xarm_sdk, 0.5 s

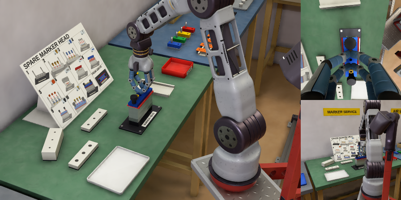R 443 -448 142, -1 0 -100, -66 75 0, 0, tips 19 -6 146, 18 5 145, -18 6 146, -18 -5 147. Base. Camera 1003 909 1078, -33 -76 -56, -91 41 0
arm.set_servo_cartesian([443.0, -448.4, 141.7, 179.9, -0.5, -138.8])
arm.set_gripper_position(0)
arm.move_thumb(18.6, -6.2, 146.2)
arm.move_index(18.4, 4.8, 144.9)
arm.move_middle(-18.4, 5.6, 146.4)
arm.move_ring(-18.4, -5.1, 146.6)
base.move(0.0, 0.0, 0.0)

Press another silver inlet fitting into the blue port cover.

arm.set_servo_cartesian([443.1, -449.3, 151.3, 179.8, 0.2, -138.7])
arm.set_gripper_position(1)
arm.move_thumb(18.7, 4.9, 141.3)
arm.move_index(18.4, -11.1, 137.9)
arm.move_middle(-18.4, -11.7, 137.6)
arm.move_ring(-18.4, 11.9, 137.7)
base.move(-0.1, 0.1, 0.0)
